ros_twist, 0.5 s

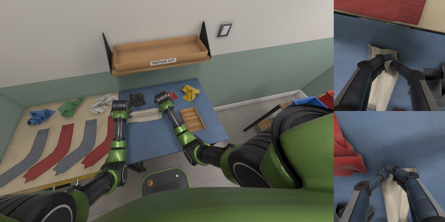R 602 -92 812, 0 0 -100, -100 2 0, 0, tips 0 -7 145, 12 -3 145, -12 7 149. L 604 159 811, 0 0 -100, 100 8 0, 0, tips 0 7 145, 12 -2 145, -12 -6 148. Base. Camera 100 -16 1604, 51 -12 -85, -23 -97 0

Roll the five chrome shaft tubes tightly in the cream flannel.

right_twist: {linear: {x: 0.003, y: 0.000, z: -0.008}, angular: {x: 0.00, y: 0.00, z: 0.00}}
right_gripper: {position: 0.000}
right_thumb: {thumb_x: 0.000, thumb_y: 0.000, thumb_z: 0.000}
right_index: {index_x: 0.000, index_y: 0.000, index_z: 0.000}
right_middle: {middle_x: 0.000, middle_y: 0.000, middle_z: 0.000}
left_twist: {linear: {x: 0.003, y: 0.000, z: -0.008}, angular: {x: 0.00, y: 0.00, z: 0.00}}
left_gripper: {position: 0.000}
left_thumb: {thumb_x: 0.000, thumb_y: 0.000, thumb_z: 0.000}
left_index: {index_x: 0.000, index_y: 0.000, index_z: 0.000}
left_middle: {middle_x: 0.000, middle_y: 0.000, middle_z: 0.000}
cmd_vel: {linear: {x: 0.000, y: 0.000}, angular: {z: 0.000}}
